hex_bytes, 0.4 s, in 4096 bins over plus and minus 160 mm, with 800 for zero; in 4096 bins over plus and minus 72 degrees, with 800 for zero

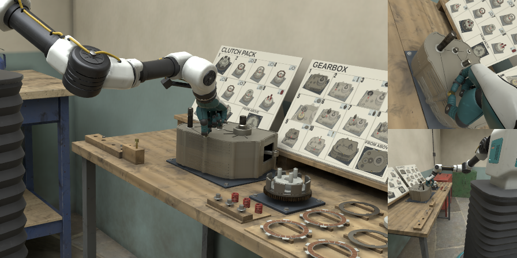R 53 414 1653, 8 100 -2, 27 0 96, 0, tips 18 37 106, 19 58 108, 7 44 69, -10 40 60, -20 39 55. Base. Camera 534, 1 23 97, 100 -3 0

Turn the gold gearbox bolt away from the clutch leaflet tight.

8147F0806833855B9AFFF8008008008008008008008017C37F680B7D47F38147DC800800800
